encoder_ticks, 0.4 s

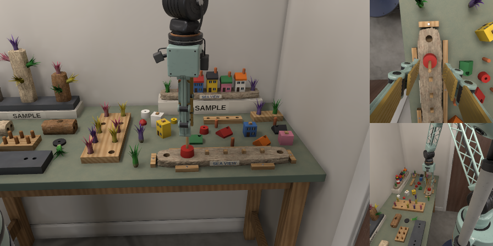R joints 5 33 124 0 22 -129, 648 -56 134, 1 0 -100, 84 55 1, 54. Torso joints 144. Base. Camera 55 -567 544, 67 58 -46, 66 -76 -1
2107,2429,3459,2050,2297,585,54,144,0,0,2048

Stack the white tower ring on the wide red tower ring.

2046,2404,3413,2048,2373,648,54,144,0,0,2048
